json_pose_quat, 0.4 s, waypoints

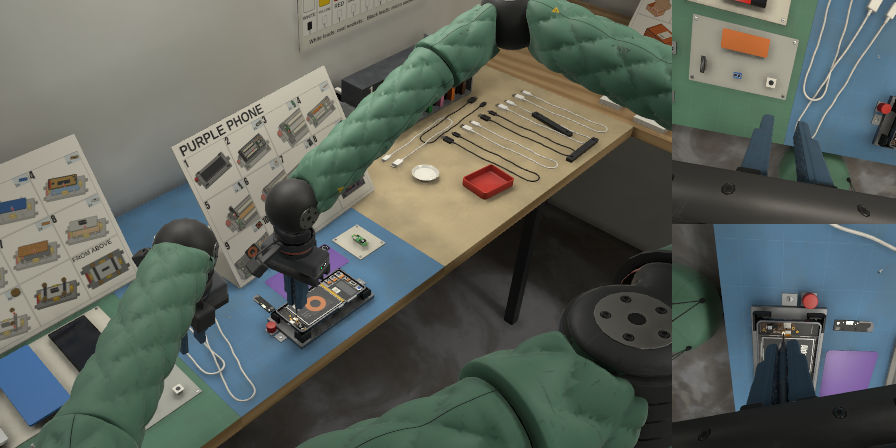R 650 234 78, 0 0 -100, 94 33 0, 9. L 634 451 141, 16 1 -99, 6 -100 0, 22. Base. Camera -92 758 994, 59 -49 -64, -64 -77 0
{"right": {"position": [0.650, 0.234, 0.078], "rotation": [0.000, -0.577, -0.817, -0.002], "gripper": 0.009}, "left": {"position": [0.634, 0.451, 0.141], "rotation": [0.004, -0.996, -0.032, -0.078], "gripper": 0.022}, "base": [0.000, 0.000, 0.000]}

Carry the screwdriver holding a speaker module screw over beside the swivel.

{"right": {"position": [0.652, 0.236, 0.076], "rotation": [0.000, -0.151, -0.989, -0.002], "gripper": 0.000}, "left": {"position": [0.634, 0.450, 0.141]}}
